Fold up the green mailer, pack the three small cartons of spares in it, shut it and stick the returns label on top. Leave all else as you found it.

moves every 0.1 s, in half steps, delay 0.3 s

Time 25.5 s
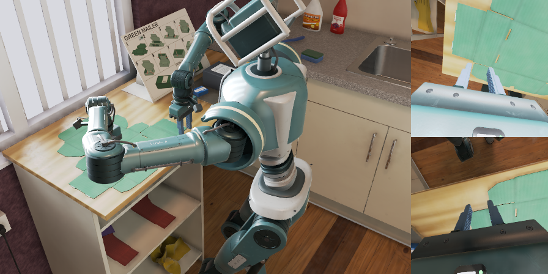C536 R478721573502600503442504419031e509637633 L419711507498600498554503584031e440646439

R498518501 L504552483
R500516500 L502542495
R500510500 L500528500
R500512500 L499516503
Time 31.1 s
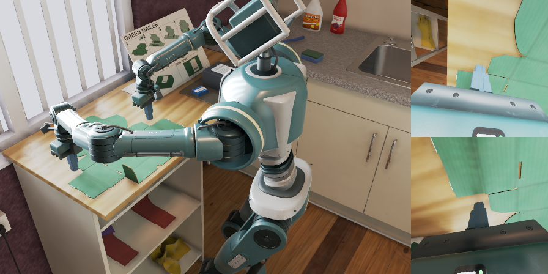C536 R441725599503600503442504418000e504645630 L386724521498600497558504582000e434654466

L502508499
hold
R498506496 L501508502
R493502488 L507506512
R487500480 L512504523
R488500481 L512502523
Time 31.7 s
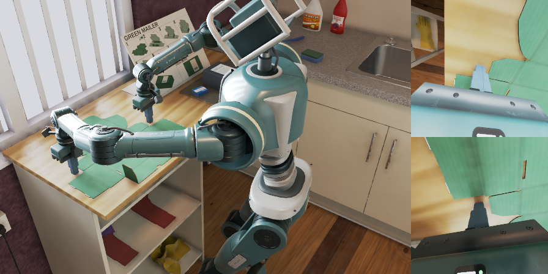C536 R441727599502600503442504418000e503647630 L385727521497600497558504582000e434657467

R493498490 L508502514
R498492496 L505496507
R498486496 L504488505
R496476495 L505476507
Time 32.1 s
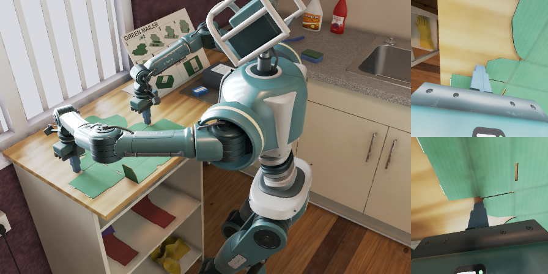C536 R439727596502600503442504418000e501648628 L387727524497600496558504582000e434656469

R494468492 L507468510
R492464486 L511466515
R491468484 L511470515
R500488500 L500490500
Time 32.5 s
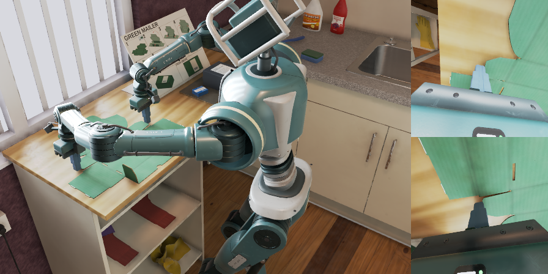C536 R439724596503600503442504418000e501646628 L387724525497600496558505582000e434655469

R512514517 L488516483
R515534520 L486536482
R509542511e505514507 L492540491
R498528496e493508494 L503526503
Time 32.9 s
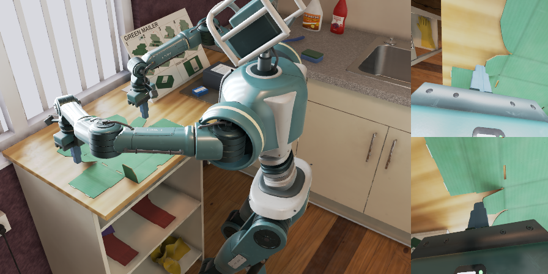C536 R438719595502600503442504418000e501644627 L388719526497600497558504581000e434653469

R489506485e488500488 L510506513
R488484483 L512484517
R490470487 L510470513
R488464481 L515466520
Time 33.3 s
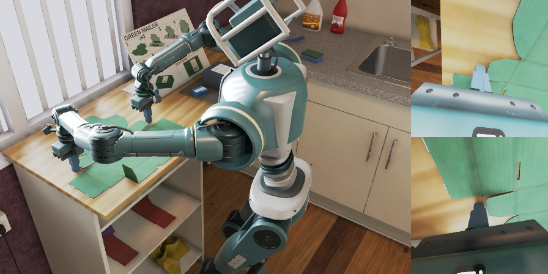C536 R440726597502600503442504418000e502647629 L386726524498600497558504582000e434656468

R483466477 L517468525
R481470471 L521472528
R478476468 L523478534
R473484462495500504500 L528486540505500496500
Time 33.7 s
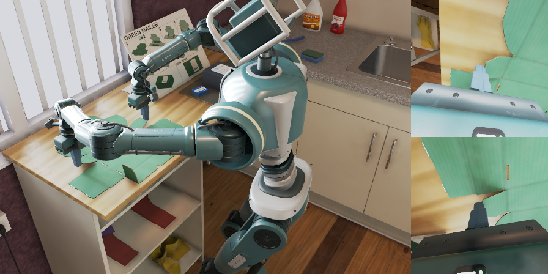C536 R438721595503600504442505419000e500644626 L388721526497600496558505582000e434654469

R468494457492500506500 L533494545508500492500
R468500457490500507500 L532500543510500493500
R470508456490500507500 L532508543510500493500
R473520462489500509500 L527522538511500491500
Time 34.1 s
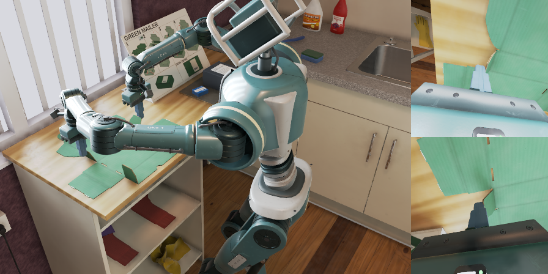C536 R434715588501600502442503419000e497643622 L393715533498600498558503582000e434651472

R475532467489500509500 L524532535511498491500
R482536478490500507500 L517534525510498493500
R488534483492500506500 L512534517508500494500
R493528490 L506528508
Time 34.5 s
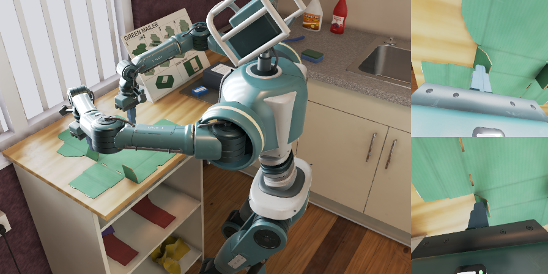C536 R427717579496600494442493419000e493646618 L399717542504600505558493581000e434654475

R498518496 L503516503
R504488505 L498490494
R509458511500500500540 L494462485500500500540
R511438510502506499540 L497450488499500503540e496466486
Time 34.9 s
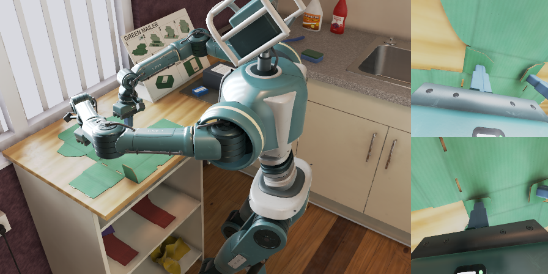C536 R424723575492599488442486419000e492651617 L402724546508599511557486581000e434659476

R512434503503516497540 L506452493497500503540
R524438496503532492540e510450502 L518454486494500502540
R538448492503548492540 L531454476493500503540
R549468487503560492540 L542468462493500505540
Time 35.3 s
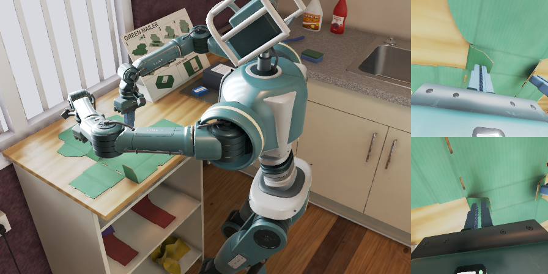C536 R426717576492599489441486420013e494647619 L402718545507599511557487581008e434655474

R557484486505568491540 L549486457493500505540
R558492483505570491535 L551506456492500506540
R560496483503570492500 L548522460491500504540
R559496481501570493500e513468501 L536540473493500503540
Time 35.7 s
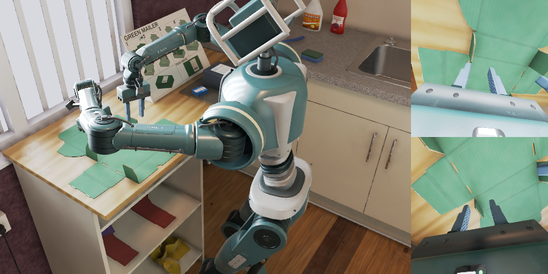C536 R433706575494600494417492445049e497637621 L408709539504600507557492582044e434648467

R558498477502572495500 L525556487493500505539
R564504461503572497500 L515556494494500502500
R570512446501570497500 L506546499
R568520440499564498500 L502536499
